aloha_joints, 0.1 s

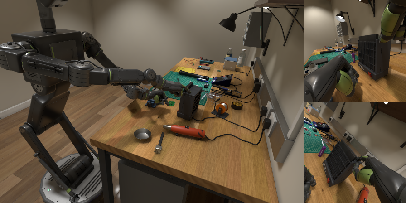R joints 83 -7 -95 43 -124 27 -141, 681 164 140, 32 23 -92, 76 51 39, 0, tips 33 78 95, 28 120 116, 6 40 64, -10 37 59, -22 37 54. L joints 37 23 -53 90 -30 -92 120, 603 229 55, 68 15 -72, -27 -87 -43, 0, tips 21 -44 80, 17 -47 124, 6 -44 75, -10 -40 67, -22 -39 60. Torso joints 461. Camera 878 -694 575, -33 82 -47, 92 40 4
[0.637, 0.398, -0.932, 1.575, -0.518, -1.613, 2.088, 0.00, 0.021, -0.044, 0.080, 0.017, -0.047, 0.124, 0.006, -0.044, 0.075, -0.010, -0.040, 0.067, -0.022, -0.039, 0.060, 1.449, -0.125, -1.662, 0.759, -2.171, 0.465, -2.460, 0.00, 0.033, 0.078, 0.095, 0.028, 0.120, 0.116, 0.006, 0.040, 0.064, -0.010, 0.037, 0.059, -0.022, 0.037, 0.054, 0.461]

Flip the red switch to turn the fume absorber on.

[0.642, 0.391, -0.931, 1.550, -0.518, -1.597, 2.094, 0.00, 0.021, -0.044, 0.080, 0.018, -0.047, 0.125, 0.006, -0.044, 0.074, -0.010, -0.040, 0.067, -0.022, -0.039, 0.060, 1.444, -0.152, -1.671, 0.712, -2.092, 0.490, -2.539, 0.00, 0.033, 0.078, 0.095, 0.029, 0.105, 0.123, 0.006, 0.040, 0.064, -0.010, 0.037, 0.059, -0.022, 0.037, 0.054, 0.461]
